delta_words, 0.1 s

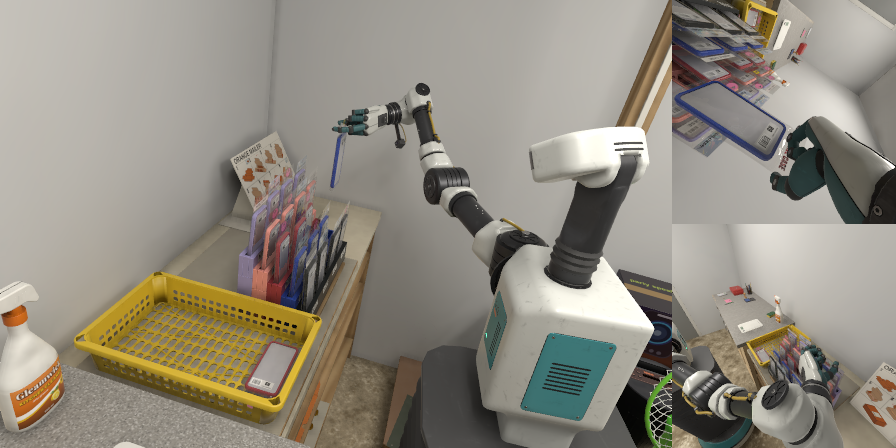R 60 339 1302, -97 18 18, -16 10 -98, 38, tips 14 22 124, 21 42 64, 3 108 125, -10 38 59, -21 38 54. Base. Camera 1650, 6 45 89, 99 -13 0

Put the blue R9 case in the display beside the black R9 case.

R right 0 close 15t500508499i500500500m501492501r500500500l501500500 B500500500
